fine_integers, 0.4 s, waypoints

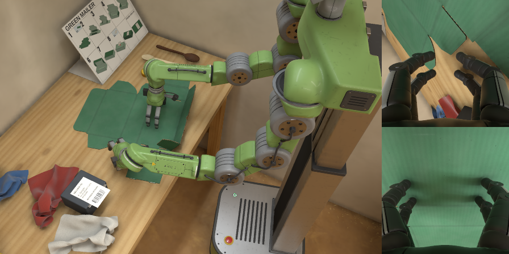R 544 -126 836, 4 0 -100, 0 100 0, 116, tips 19 -65 146, 18 67 146, -18 64 147, -18 -64 147. L 638 120 857, 49 -47 -74, -40 63 -67, 34, tips 18 25 147, 18 -25 147, -18 -25 147, -18 25 147. Base. Camera 232 900 2113, 10 -61 -79, -98 -19 2
54376,-12565,83598,44,31005,-20,11647,1870,-6526,14601,1842,6721,14552,-1842,6363,14658,-1842,-6421,14704,63773,12003,85709,-8196,25154,-9084,3400,1837,2492,14676,1842,-2508,14677,-1842,-2482,14677,-1842,2487,14677,0,0,0

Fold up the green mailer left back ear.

54016,-12608,82070,-68,31025,-12,10112,1872,-6317,14744,1842,6406,14695,-1842,6357,14662,-1842,-6305,14732,63828,10151,84952,-8201,25148,-9072,3377,1836,2495,14672,1842,-2507,14696,-1842,-2508,14696,-1842,2497,14683,3,7,9
